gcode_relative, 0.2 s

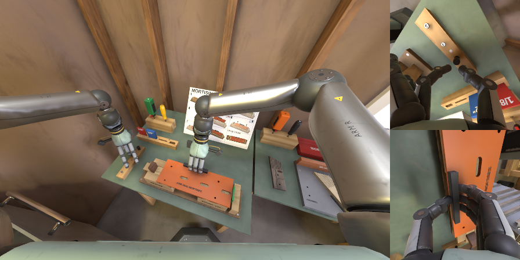R 418 -4 958, -35 9 -93, -89 27 36, 9, tips 0 -14 144, 23 13 147, 0 12 147, -23 12 147. L 520 351 937, -6 -4 -100, 89 46 -7, 13, tips 0 16 145, 23 -102 129, 0 -15 146, -23 -96 134. Base. Camera 136 3 1522, 68 1 -74, 1 -100 0

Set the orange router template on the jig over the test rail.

T1 G91 G1 X0.0 Y0.0 Z0.0 A0.0 B0.0 C0.0 S11.0
T1 M100 (thumb) 0.0 -24.7 11.3
T1 M100 (index) 0.0 16.7 7.0
T1 M100 (middle) 0.0 17.3 7.1
T1 M100 (ring) 0.0 18.3 8.1
T2 G91 G1 X0.0 Y0.0 Z0.0 A0.0 B0.0 C0.0 S13.6
